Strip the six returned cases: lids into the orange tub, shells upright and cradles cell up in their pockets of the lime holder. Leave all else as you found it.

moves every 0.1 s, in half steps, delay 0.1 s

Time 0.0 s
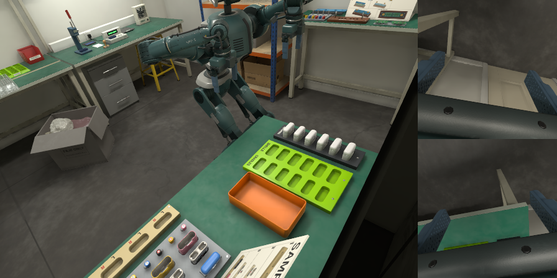C540 R500622475501600500567499575110e428581490 L578614518500600501566499575110e609570585

hold
B500499500
B501497500
B502494500
B503491500
B504487500
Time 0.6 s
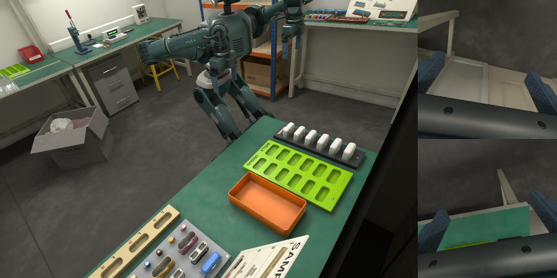C540 R500622474501600500567499575110e427581489 L577614517500600501566500575110e608570584

B505484499
B506481499
B507479499
B508476500
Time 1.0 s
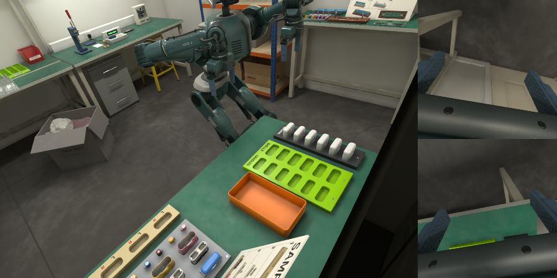C540 R497622468501600500567499574110e424581483 L574614511500600501566500575110e605570577

B509473500
B510471500
B510469499
B511467499
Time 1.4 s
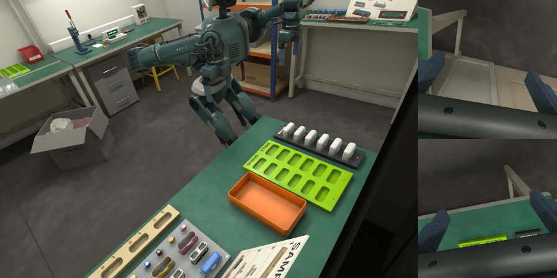C540 R492622457501600500567499574110e420581473 L570614501500600501566500575110e601570567

B511464499
B512463499
B512462499
B513461499
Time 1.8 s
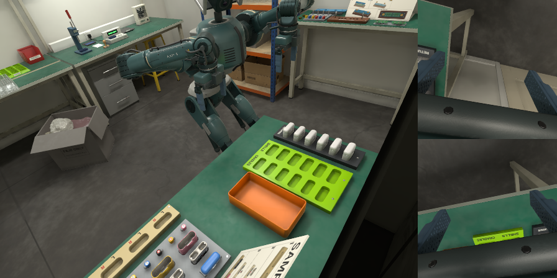C540 R486622443501600500567499574110e413581459 L563614486500600501566499575110e595570553

B513460499
B513459499
B513459499
B514459499
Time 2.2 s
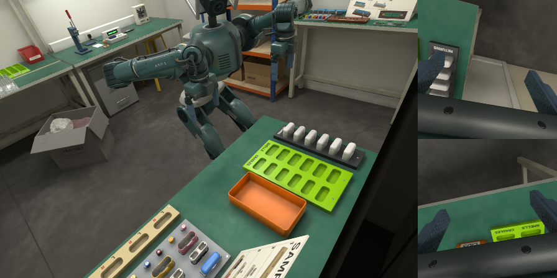C540 R478622427501600500567499574110e406581443 L556614470500600501567499575110e587570536

B514459499
B513459499
B513460500
B513460499
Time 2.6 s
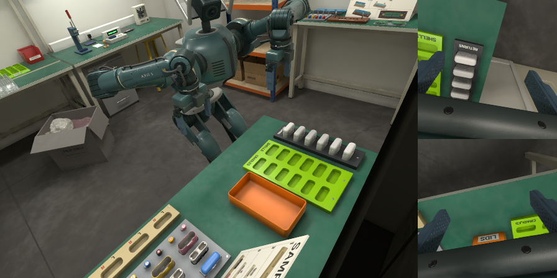C540 R471622411501600500568499574110e398581427 L548614453500600501567499574110e580570520

B513461499
B512463499
B511465500
B511466499
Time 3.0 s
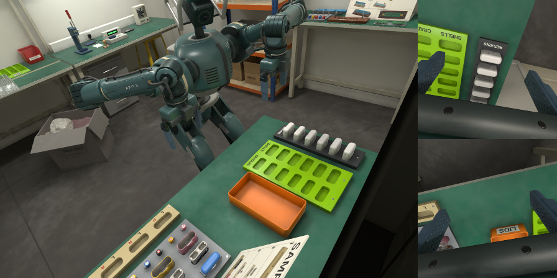C540 R463622395501600500568499574110e391581411 L541614438500600501567499574110e573570504

B510468499
B510470499
B509473500
B508475500
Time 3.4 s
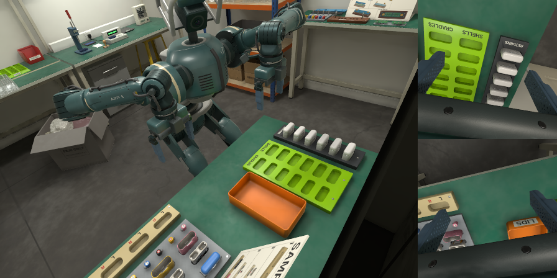C540 R457622382501600500568499573110e385581399 L535614425500600501567499574110e567570491

B507478499
B506481499
B506483500
B505486500
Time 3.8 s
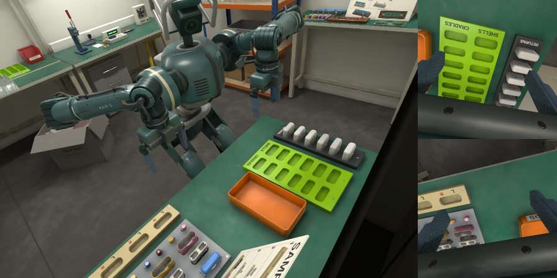C540 R453622373501600500568499573110e381581390 L531614415500600501567499574110e563570481

B503489500
B502493500
hold
B501498500
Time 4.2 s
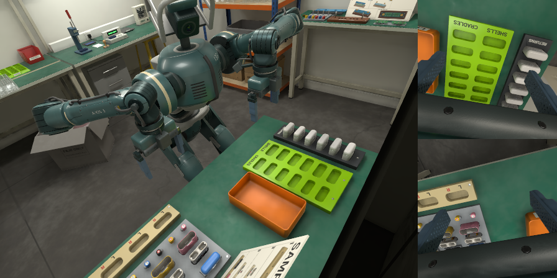C540 R451622369501600500568499573110e378581385 L529614411500600501567499574110e561570477

B503495500
B507489500
B510482499
B514476499
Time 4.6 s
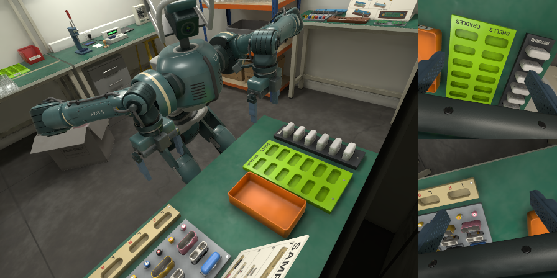C540 R450622367501600500568500573110e378581383 L528614409500600501567500574110e560570474

B517471500
B519468500
B520465500
B521463500
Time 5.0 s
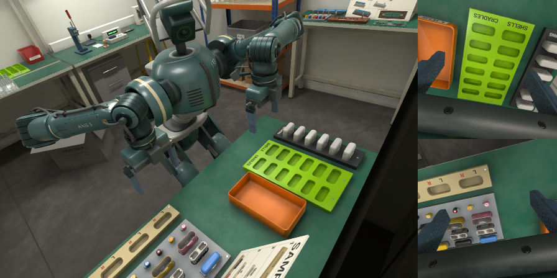C540 R448622354501600500568500573110e375581370 L526614396500600501567500574110e558570461

B521463500
B521464500
B520467500
B518469500
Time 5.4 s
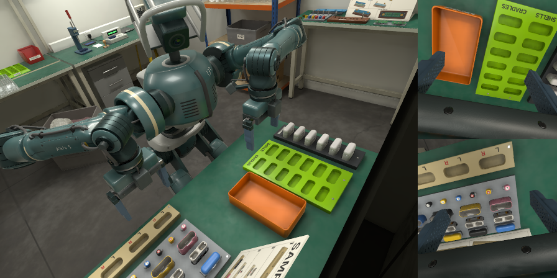C540 R444622336501600500568499573110e371581353 L521614378500600501567499574110e554570444

B515474500
B513478500
B509484500
B505491500
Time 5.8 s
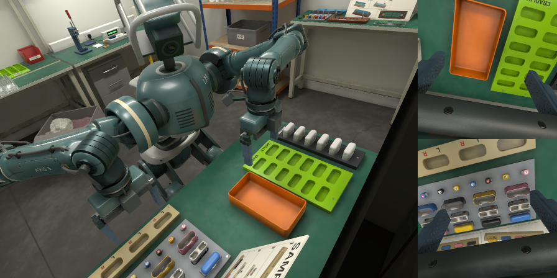C540 R441622323501600500568499573110e368581340 L519614365500600501567499574110e551570431

hold
hold
hold
hold
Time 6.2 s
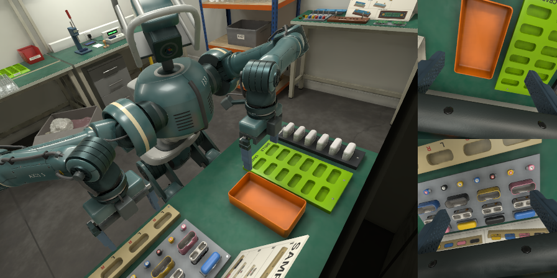C540 R440622321501600500568499573110e368581337 L518614363500600501567499574110e550570429

R500500500500500500460 L515508528499484508460
R500500500500500500460 L531514561499468516460
R502500502500500500460 L548520589498454523460
R500500500500500500460 L553524600498446525460
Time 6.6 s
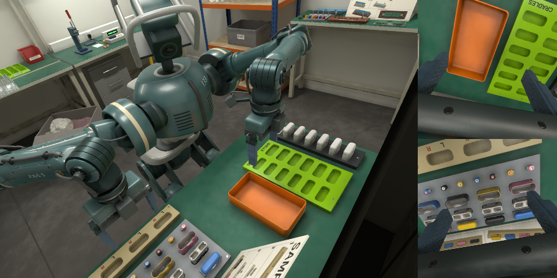C540 R440622321501600500568499573099e368581337 L521616369494600500559503581096e556571435

R500500500500500500460 L555526604499444529460e566534639
R500500500500500500460 L558526605499442529460e551536649
R500500500500500500464 L558524607499442529463e536544656
L558524607499442529500e518550659
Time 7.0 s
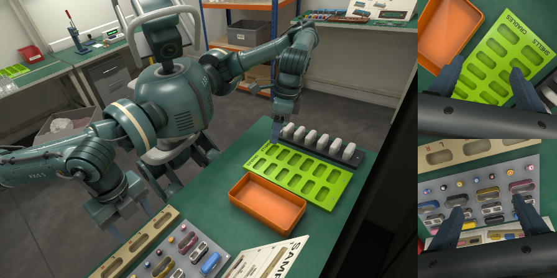C540 R440622321501600501568499573063e368581337 L532621390477597493521512597060e570578463

L559524603501444528500
L562524605501442528500
L562526605499442529500
L562526607499442529500
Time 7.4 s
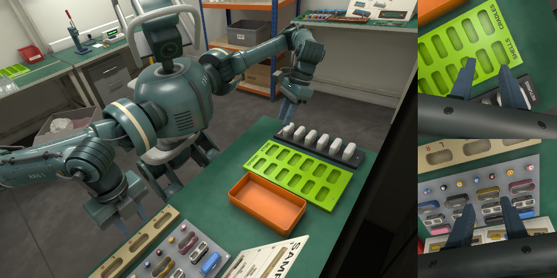C540 R440622321501600501568499573036e368581337 L544626411463591479477513597032e571589496

L561528603499444527500
L558534595500448524500
L546550577500456522500
L532562553501466516500
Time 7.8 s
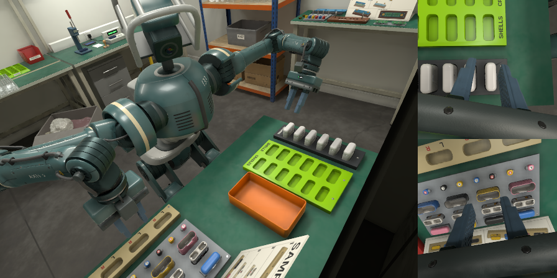C540 R440622321501600501568499573036e368581337 L556632433458582462439506579032e558601524

R500500500 L515564528501480508500
L504554509501492504500
L500532500500498500500
hold
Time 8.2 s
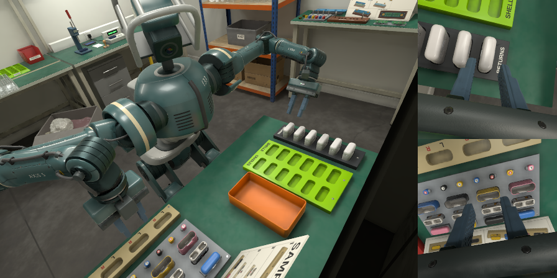C540 R440622321501600500568499573036e368581337 L559644440458579455426500568032e550604532

hold
hold
hold
R504502501502502498500
R509506504505508493500
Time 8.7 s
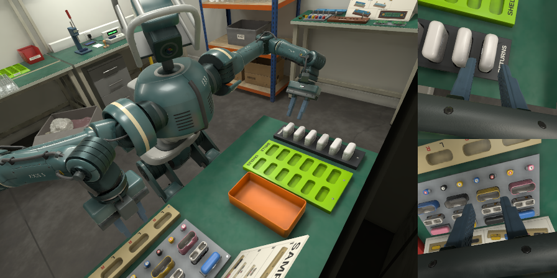C540 R440622321501600500568499573036e368581337 L560646440459579454426500567032e550604532

R516512507510512488500e496516499
R524516510513516483500
R533518514519522480500
R544520520524526477500
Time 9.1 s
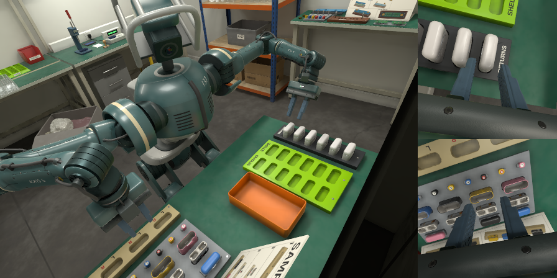C540 R443624322509599506573490567036e367584337 L560646440459579455426500568032e550604532

R551518523528530475500e502544487
R562516527534532474500e501548486
R571512534540534473500e509550482
R580506538544534474500e516548477
